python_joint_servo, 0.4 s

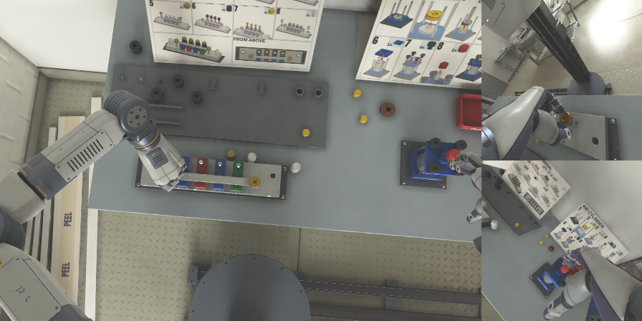R joints 87 95 -88 126 79 -53 17, 439 -373 233, 0 0 -100, 95 30 0, 96, tips 15 -12 123, 21 106 124, 4 106 125, -13 107 122, -28 104 102. L joints 75 55 -93 93 117 -86 -110, 432 261 100, 0 -1 -100, 80 60 0, 21, tips 15 -22 125, 15 -72 125, 7 -43 74, -10 -40 66, -22 -39 59. Torso joints 734. Camera 325 86 1078, 16 0 -99, 9 -100 1
right.servo_j([1.521, 1.662, -1.544, 2.199, 1.386, -0.925, 0.290])
right.gripper.move(0.096)
right.move_thumb(0.015, -0.012, 0.123)
right.move_index(0.021, 0.106, 0.124)
right.move_middle(0.004, 0.106, 0.125)
right.move_ring(-0.013, 0.107, 0.122)
right.move_little(-0.028, 0.104, 0.102)
left.servo_j([1.308, 0.963, -1.622, 1.621, 2.034, -1.507, -1.920])
left.gripper.move(0.021)
left.move_thumb(0.015, -0.022, 0.125)
left.move_index(0.015, -0.072, 0.125)
left.move_middle(0.007, -0.043, 0.074)
left.move_ring(-0.010, -0.040, 0.066)
left.move_little(-0.022, -0.039, 0.059)
torso.move(0.734)

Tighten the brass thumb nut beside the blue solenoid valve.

right.servo_j([1.520, 1.661, -1.545, 2.198, 1.386, -0.925, 0.290])
left.servo_j([1.263, 1.074, -1.583, 1.695, 2.055, -1.307, -1.662])
left.move_middle(0.006, -0.043, 0.074)
left.move_little(-0.021, -0.039, 0.059)
